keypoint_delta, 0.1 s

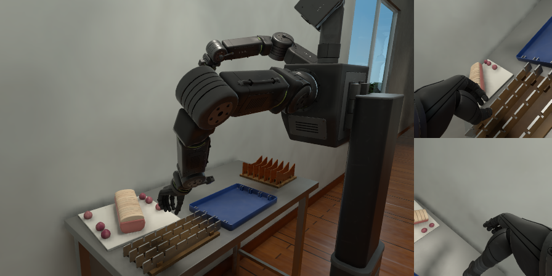R -42 88 1193, 0 100 0, -73 0 69, 81, tips 13 -10 103, 18 89 104, 3 90 105, -11 90 102, -24 88 86. L -99 429 819, -6 100 8, 61 10 -79, 13, tips 13 -27 104, 18 -53 105, 3 -53 105, -10 -54 102, -23 -56 92. Base. Camera 572, 0 23 97, 100 -2 0

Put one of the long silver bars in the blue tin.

R500500500500500500500500500 L528548473502500497497499505t500502500i500499500m500500500r500500500l500500500 B500500500
